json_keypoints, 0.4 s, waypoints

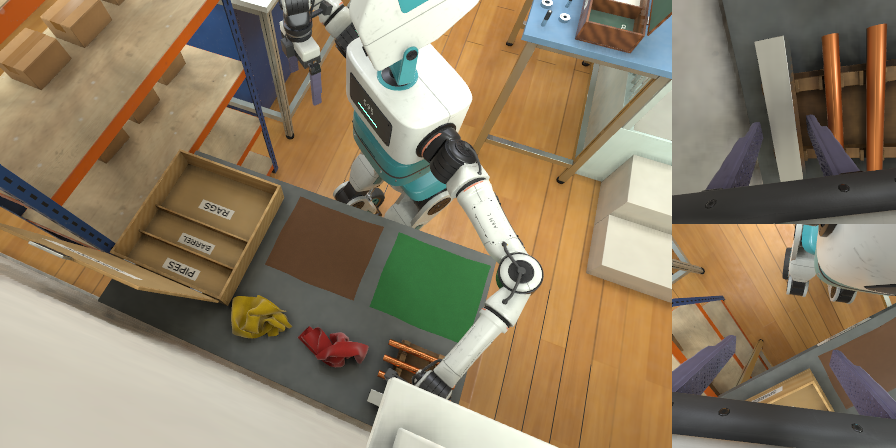R 241 -186 1128, 0 0 -100, 0 100 0, 128. L 424 679 838, 16 13 -98, -77 -60 -21, 60. Base. Camera 551 573 1983, -18 -36 -91, -87 49 -2
{"right": {"points": [240.9, -186.4, 1247.8, 241.0, -260.4, 1127.7, 240.9, -112.4, 1127.8]}, "left": {"points": [404.8, 664.0, 955.5, 393.3, 655.1, 829.9, 455.0, 703.4, 846.3]}, "base": [0.0, 0.0, 0.000]}

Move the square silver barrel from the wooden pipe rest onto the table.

{"right": {"points": [241.0, -186.6, 1247.7, 241.0, -260.6, 1127.7, 241.0, -112.6, 1127.7]}, "left": {"points": [406.2, 665.4, 944.8, 395.0, 656.6, 819.1, 456.7, 704.9, 835.7]}, "base": [0.0, 0.0, -0.001]}
